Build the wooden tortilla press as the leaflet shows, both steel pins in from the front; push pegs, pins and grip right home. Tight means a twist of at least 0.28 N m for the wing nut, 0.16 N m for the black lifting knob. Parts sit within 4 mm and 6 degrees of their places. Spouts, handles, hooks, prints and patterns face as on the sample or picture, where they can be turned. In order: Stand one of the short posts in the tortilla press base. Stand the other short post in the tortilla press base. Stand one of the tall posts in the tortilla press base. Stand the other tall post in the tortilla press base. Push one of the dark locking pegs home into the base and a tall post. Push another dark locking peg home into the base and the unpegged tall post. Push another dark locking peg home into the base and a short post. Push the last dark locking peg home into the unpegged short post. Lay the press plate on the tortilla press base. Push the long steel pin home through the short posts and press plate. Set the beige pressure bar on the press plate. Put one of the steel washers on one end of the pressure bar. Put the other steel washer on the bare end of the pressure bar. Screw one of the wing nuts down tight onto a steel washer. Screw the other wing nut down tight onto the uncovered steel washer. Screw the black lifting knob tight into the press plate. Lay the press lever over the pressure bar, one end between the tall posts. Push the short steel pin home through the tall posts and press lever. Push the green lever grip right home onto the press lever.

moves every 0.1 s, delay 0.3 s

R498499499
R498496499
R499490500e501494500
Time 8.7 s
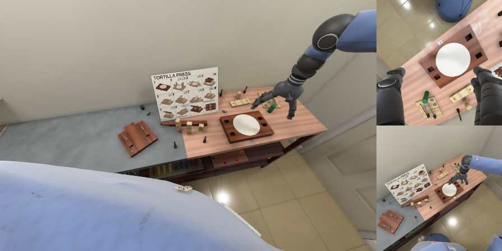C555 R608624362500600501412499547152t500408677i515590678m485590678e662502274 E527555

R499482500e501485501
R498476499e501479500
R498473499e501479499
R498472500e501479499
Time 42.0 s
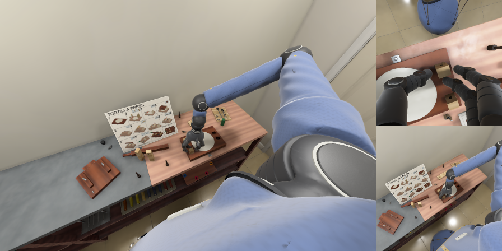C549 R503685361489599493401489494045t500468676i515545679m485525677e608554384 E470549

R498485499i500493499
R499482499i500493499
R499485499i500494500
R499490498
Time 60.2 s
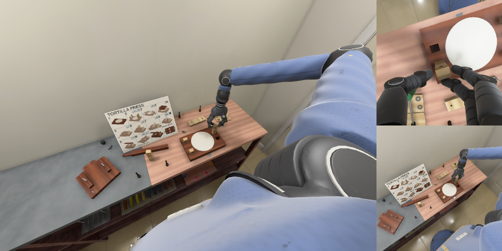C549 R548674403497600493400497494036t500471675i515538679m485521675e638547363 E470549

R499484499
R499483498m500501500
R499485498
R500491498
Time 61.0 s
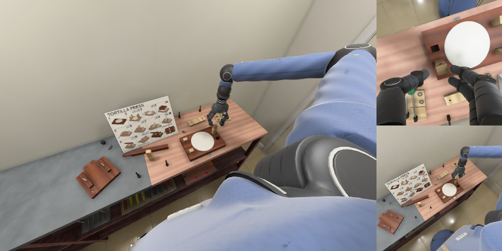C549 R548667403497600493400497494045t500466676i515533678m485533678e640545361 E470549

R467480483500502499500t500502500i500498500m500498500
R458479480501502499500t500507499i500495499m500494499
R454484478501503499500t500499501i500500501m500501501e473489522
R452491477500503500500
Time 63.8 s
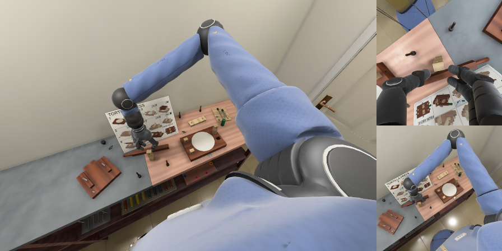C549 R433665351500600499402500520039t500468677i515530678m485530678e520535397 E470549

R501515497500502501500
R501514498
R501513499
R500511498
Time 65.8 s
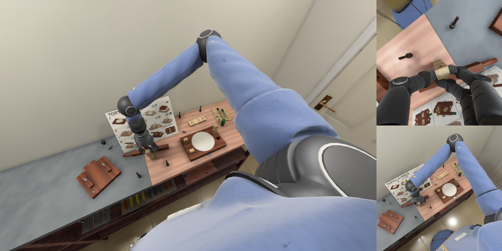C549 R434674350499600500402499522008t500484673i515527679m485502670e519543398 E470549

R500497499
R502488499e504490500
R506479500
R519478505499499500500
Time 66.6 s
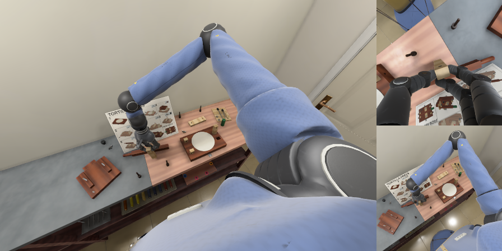C549 R439668352499600499402499521007t500484674i515526679m485501671e526538399 E470549

R549489515499496500500e565495496
R549491514499496500500e564496492
R549492515499497501500e567499488
R549495514499497501500i500465485m500497499e567502485
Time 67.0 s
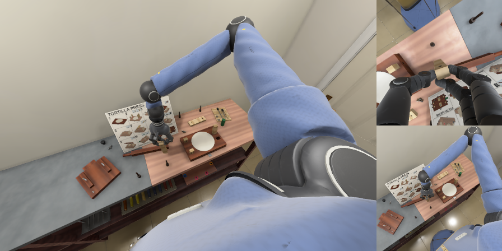C549 R459661359496600498402497517007t500484674i515526679m485501671e552533399 E470549

R550496515499497501500e566504481
R550498515499497501500e567505478
R550498516500497501500
R549499515500496500500
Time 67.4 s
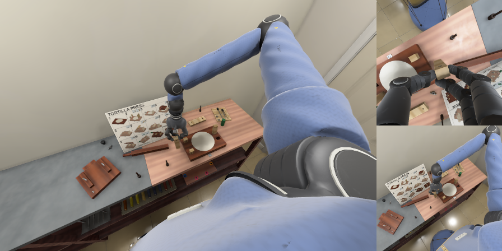C549 R481658366495600497401495512007t500484674i515526679m485501671e581532394 E470549

R549499514499496500500
R549498515499497501500e559510465
R550499515500497501500t500520491e555510463
R550499515500497501500e550511462
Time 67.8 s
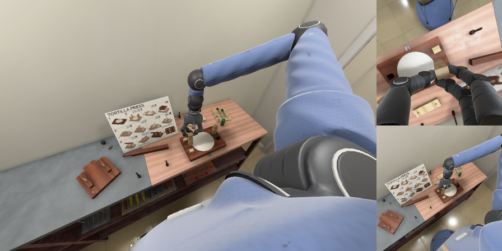C549 R503658373493600495400493506007t500484674i515526679m485501671e609535382 E470549

R549498515500497501500
R549498516500497501500
R548499515500497500500
R543501513500497500500
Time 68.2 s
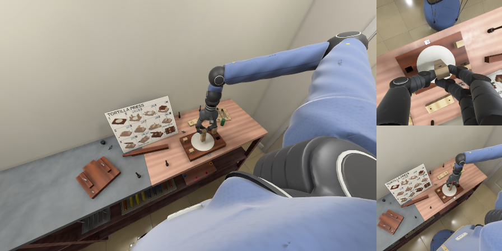C549 R526658380491599494400491501007t500483674i515526679m485501671e634539366 E470549

R535503511500497500500
R522508507
R510512502
R503508500
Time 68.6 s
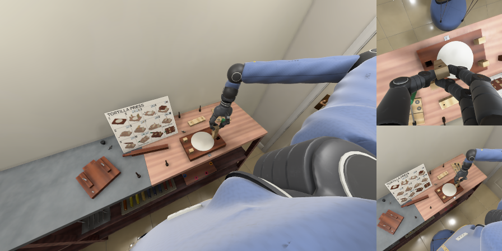C549 R547659387489599493401489496007t500483675i515526679m485501671e650546349 E470549

hold
hold
Rt500520491i500464484m500498498
R499499499
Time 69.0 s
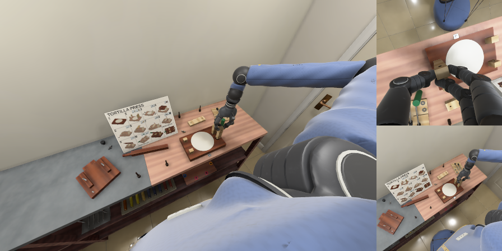C549 R554663389489599492401489495007t500483675i515526679m485501671e653548346 E470549

R499501500
R498502500500499499500
R498503500
R499503499500500499500
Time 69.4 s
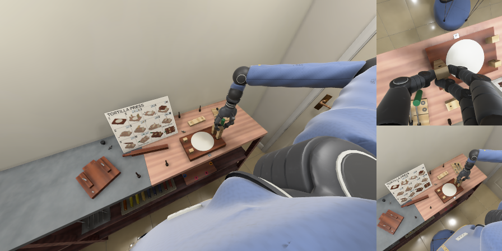C549 R554663390489599493401489495007t500483675i515526679m485500670e653548346 E470549

R500503498
R500504498
R500504499
R500504499
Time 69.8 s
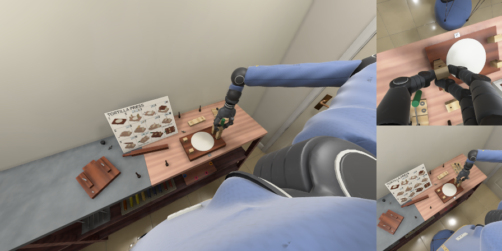C549 R554665390491599492401490494007t500483675i515526679m485500670e652548348 E470549

R499506499
R500508498
R500509498
R500509498t500519492i500464483m500499500
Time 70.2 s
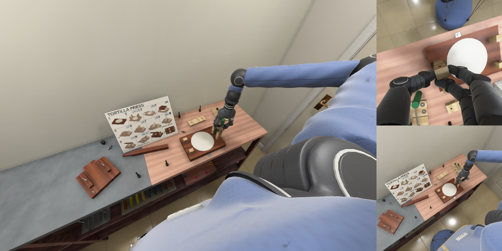C549 R554667390491599492401490494007t500483674i515526679m485500670e652548348 E470549

R500509498
R500509497
R500509497
R500509497
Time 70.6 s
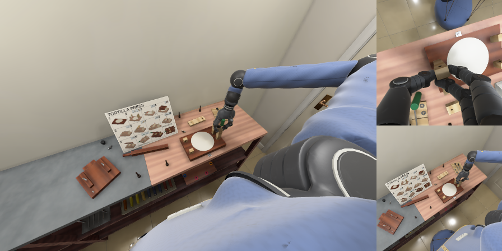C549 R554669391491599492401490494007t500483674i515526678m485500670e651548349 E470549

R500508497
R499508497
R499509497
R500509497
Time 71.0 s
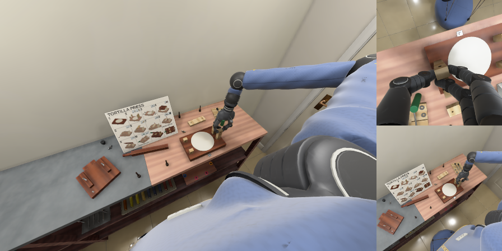C549 R554671391491599492401491494007t500483675i515526678m485500670e651549350 E470549

R500509498
R500509498
Rt500524488i500472490
hold
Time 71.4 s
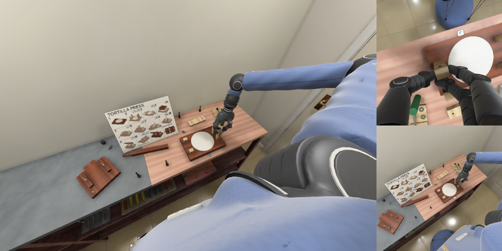C549 R554674391491599492401491494007t500483675i515526678m485500670e650549350 E470549

hold
hold
R499502498500500500500
R499499498t500517493i500476493
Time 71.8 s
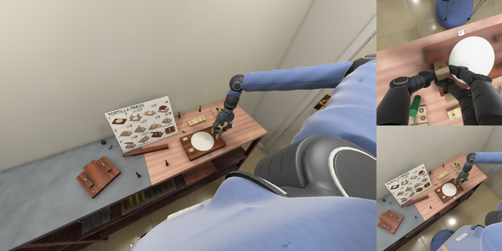C549 R554674391491599492401490494006t500485674i515527678m485500670e650549351 E470549

R499499498t500506498i500491498m500499500
Rt500499500i500500499m500501500
Rt500498500i500501500m500502500
Rt500497500i500502500m500503500
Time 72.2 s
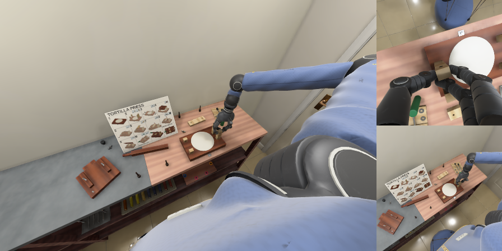C549 R554674391491599492401490494006t500485673i515528679m485501670e650549350 E470549

Rt500496500i500503500m500505501
Rt500487501i500508499m500523505
Rt500487502i500506499m500527506
Ri500501499m500521505
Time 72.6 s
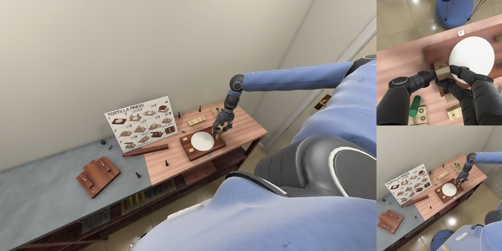C549 R554674390491599492401490494011t500483674i515530679m485502670e650549350 E470549

Rt500496502i500496500m500510503
R500497499t500498501i500495500
R500491499m500502501
R499484498
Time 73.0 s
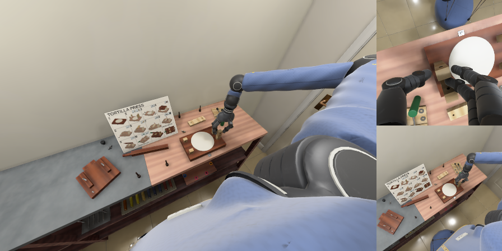C549 R554674390491599492401490494039t500470675i515536678m485527676e650549350 E470549

R499483498
R499485498
R500491498
hold
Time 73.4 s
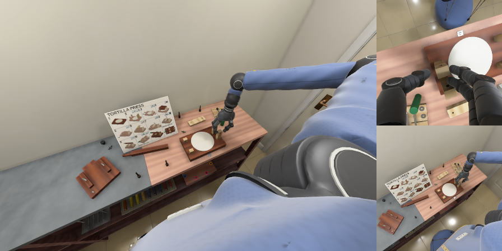C549 R554671390491599492401490494041t500468676i515532678m485530678e651549348 E470549

hold
hold
hold
R497490504503498500500t500508500i500492500m500492500
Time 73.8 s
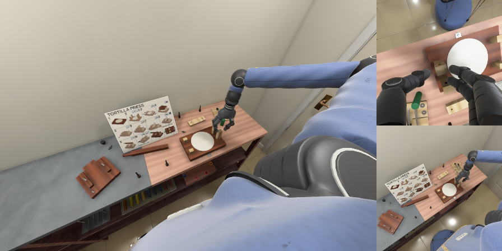C549 R554667390491599492401490494041t500468676i515531678m485531678e652549348 E470549

R494483512506496501500t500512500i500488500m500488500
R489486525510493501500t500511500i500488500m500489500
R484493538514491500500t500507498i500495499m500495499
R481497545517489499500t500502500i500498500m500497500
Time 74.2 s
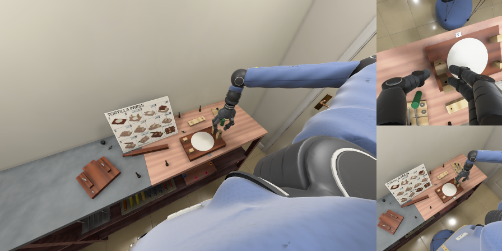C549 R554666391491599494401490493037t500470676i515530678m485529678e652549347 E470549

R481498547518489499500t500507497i500494498m500494498e489497512
R481499546518489499500t500516494i500487496m500487496e490497511
R481499546519489498500t500502500i500498500m500498500e489498511
R481501545519489498500t500493503i500504502m500505502e489500512
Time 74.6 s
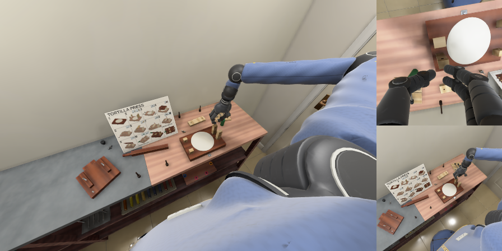C549 R548662408490599511403493478016t500481676i515520678m485519678e648547352 E470549

R481503546519489497500
R482509545519490496500
R482516544518491496500t500498501
R483523541517491496500e482509517
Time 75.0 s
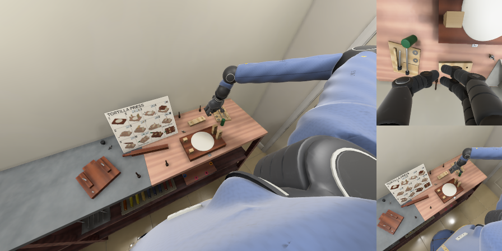C549 R540663429490593535408504461006t500486675i515515677m485514677e642545358 E470549

R485527537516492496500e480510517
R486527533515493496500
R488526528513494496500
R492521521509496497500e486517511
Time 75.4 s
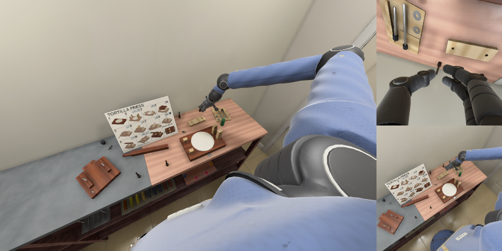C549 R532670450490582556415522452015t500480677i515518678m485518678e634548366 E470549

R495514515506498499500e493517505
R497507507e498514501
Re500506500
hold
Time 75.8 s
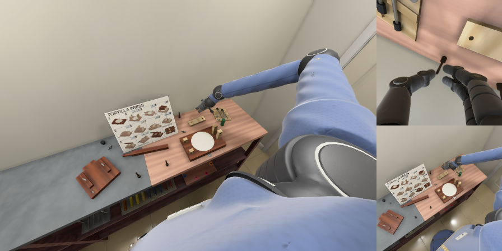C549 R528681464490573568421536450015t500480677i515518678m485518678e625553373 E470549

hold
R500504504
R501508509501499500500
R500509510
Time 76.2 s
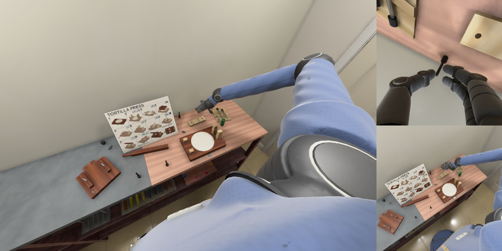C549 R527683466489571570422537450015t500480677i515518678m485518678e624557373 E470549

R500508508
R499504504
hold
hold
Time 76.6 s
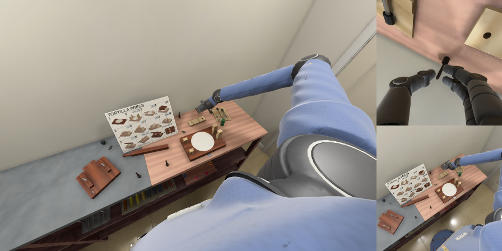C549 R527687470489570570422537450015t500480677i515518678m485518678e622558375 E470549

Rt500504500i500496500m500496500
Rt500505500i500495500m500495500
Rt500505500i500495500m500495500
Rt500505500i500495500m500495500
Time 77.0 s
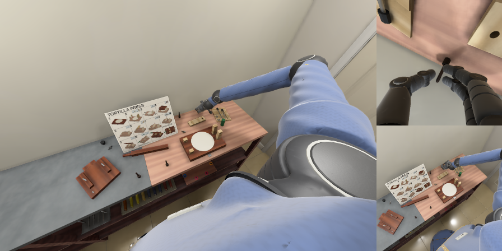C549 R527688471489570570422537450015t500480677i515518678m485518678e621559375 E470549

Rt500505500i500495500m500495500
Rt500505500i500495500m500495500
Rt500501500i500499500m500499500
Rt500503498i500499499m500497498
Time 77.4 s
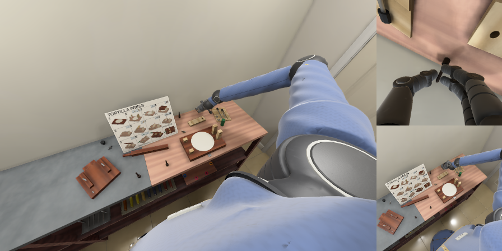C549 R527688471489570570422537450004t500486677i515512678m485513678e621559375 E470549

Rt500506497i500497498m500495497
Rt500507497i500496498m500493497
hold
Ri500498499m500492497
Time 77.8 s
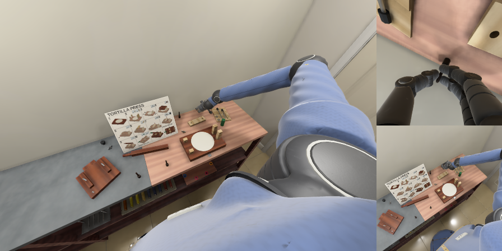C549 R527688471489570570422537450000t500489677i515509678m485511679e621559375 E470549

hold
hold
R499487497499500498500
R499478493499498496500
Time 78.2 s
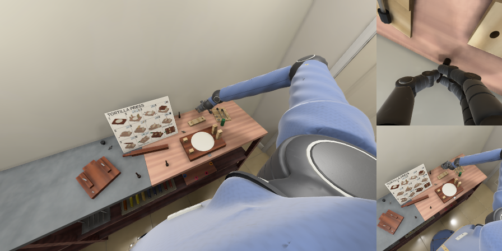C549 R527688471489570570422537450000t500490676i515506676m485511678e621559375 E470549

R497479481497495489500e498488503
R496483468494491482500e489484509
R494486460492488477500e480484514
R494489456491487474500e470485520
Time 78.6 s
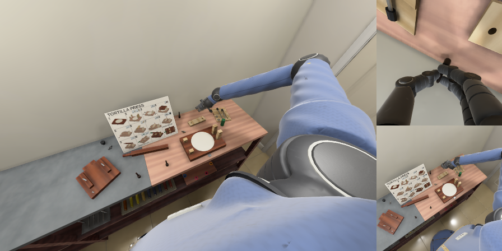C549 R527684470490571570424539448000t500490676i515505676m485511678e623557374 E470549

R494491454489486473500e460484523
R494492455488485473500
R495493455487485474500
R495496454486486475500
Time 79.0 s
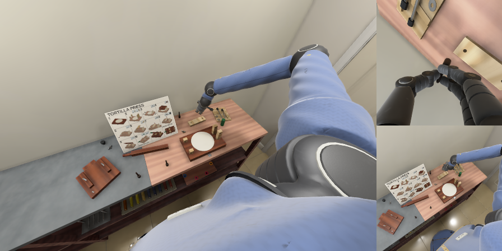C549 R525679454502579561449553432000t500490676i515505676m485511678e616550380 E470549

R495497454485485476500e446489521
R494497454484485476500e444489519
R494499455483485477500e436483518
R494500456482485479500e436485515
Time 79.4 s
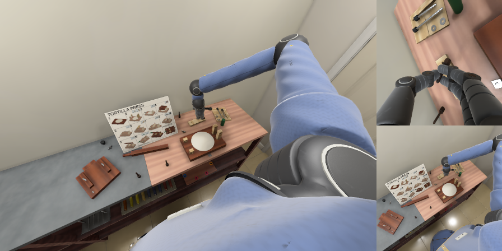C549 R523677433520586548488550414000t500490676i515505676m485511678e598544389 E470549

R494502456481485480500e440493511
R495506454480485480500e437494509
R495508455480486481500e433497506
R494507457479486483500e437498503
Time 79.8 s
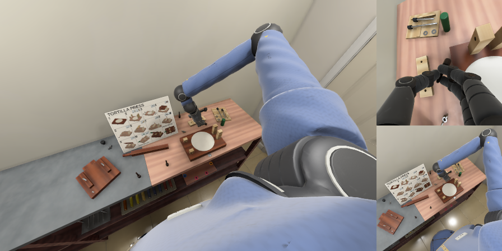C549 R521677414538586534523526406000t500490676i515505676m485511678e573538396 E470549

R495509462481488486500e444501500
R496508471485492489500e451499498
R497507478489494492500e457498496
R498506484492496495500e467494496
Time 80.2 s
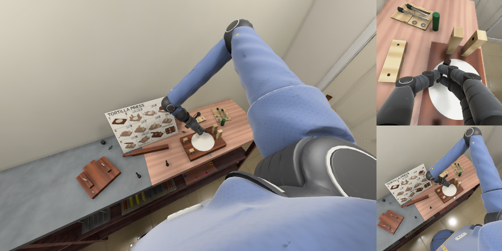C549 R520681394555582519547489413000t500490676i515505676m485511678e545535399 E470549

R499507489494498497500e478501497
R499509493497499498500e490508500
R500507496e495510500
hold
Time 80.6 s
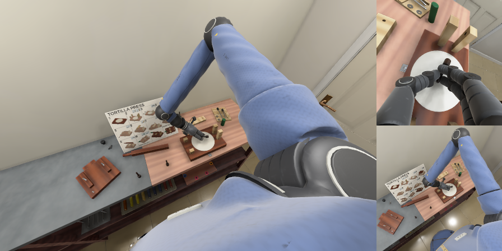C549 R519684384563577512554468422000t500490676i515505676m485511678e526533398 E470549

hold
hold
Rt500503499i500499500m500495498
R499499499t500501500i500499500m500499500
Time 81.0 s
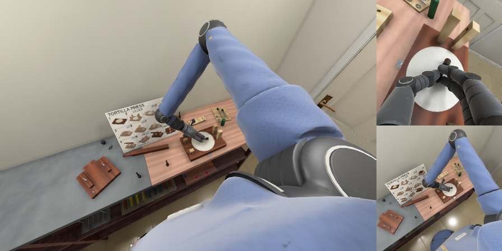C549 R519687383564576510554465423000t500490676i515505676m485511678e522535398 E470549

Rt500499500i500502500m500501500
Rt500497500i500503500m500503500
Rt500496500i500505500m500504500
Rt500494500i500507501m500505500
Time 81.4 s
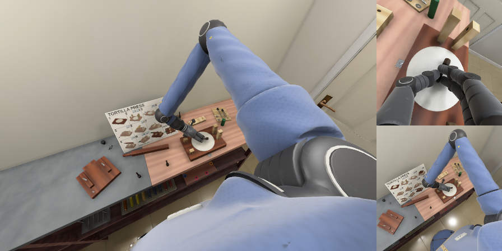C549 R519687383564576510554465423000t500490676i515505676m485512679e523535398 E470549

Rt500495500i500507501m500503500
Rt500496500i500506501
Ri500504501
hold
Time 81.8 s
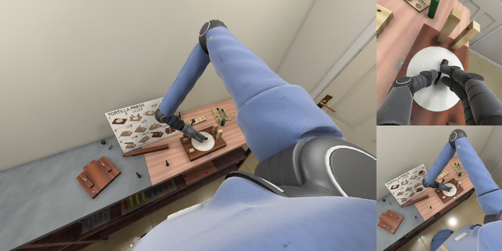C549 R519687383564576510554465423007t500484676i515511677m485516679e523535398 E470549

R499496498t500495501i500506501m500504500
R497492498t500495500
R495489498
R495489498
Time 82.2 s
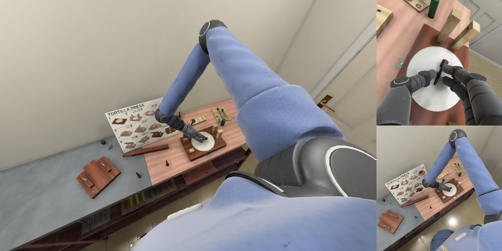C549 R519687383564576510554465423012t500482676i515516678m485517678e523535398 E470549

R497492498
R499495498
hold
hold
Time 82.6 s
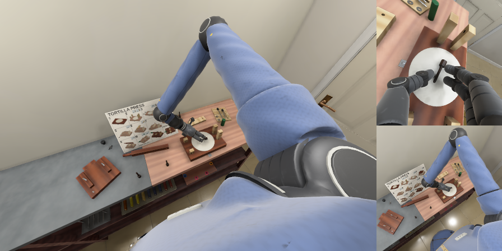C549 R517683383564576510554465423021t500477676i515521678m485521679e523533397 E470549

R505498499499501505500m500501500
R510496500499502511500
R515495500499502515500e558477501
R515495500499503516500e564477498
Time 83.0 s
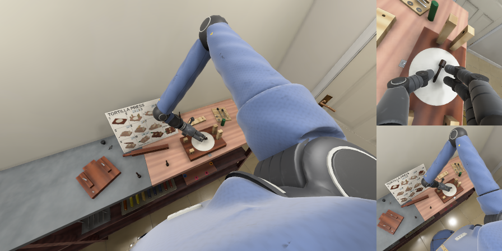C549 R517683383563577510554465423021t500477676i515521678m485521679e523532397 E470549

R514494500499503517500e576485495
R513495500499503516500
R513496500498503515500
R512496500498503514500
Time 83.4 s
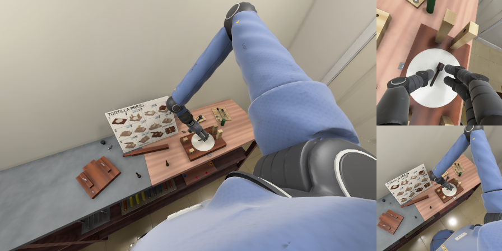C549 R523682383545589507557477422022t500477676i515521678m485522679e546523398 E470549

R512496500498503514500
R512497500498503514500
R512497500499503514500
R511498499499503513500e570519470
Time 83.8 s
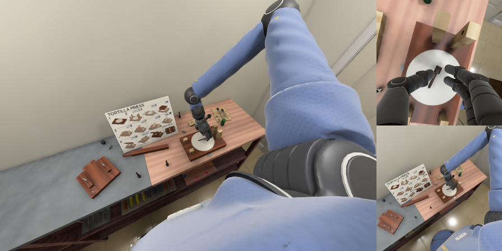C549 R528680384524597503558488419022t500477676i515521678m485522679e579521392 E470549

R508501499499502510500e557522474
R505503500499501507500e538521481
R503502500
R500499499
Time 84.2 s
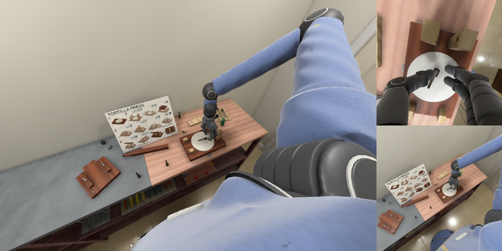C549 R532680385505600500556498417022t500477676i515521678m485522679e610526381 E470549

hold
hold
R498504500500498501500e503508499
R497509502500496501500e501513501
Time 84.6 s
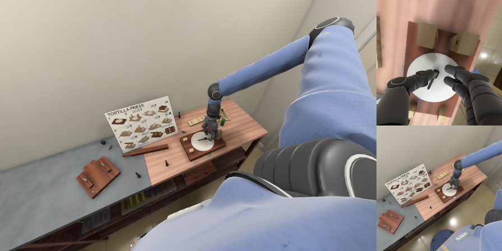C549 R533681385500600500555499417022t500477676i515521678m485522679e619531376 E470549

R497511502500496500500e498514503
R496511501500496500500e500514502
R497511499e503516500
R499509499e504513499
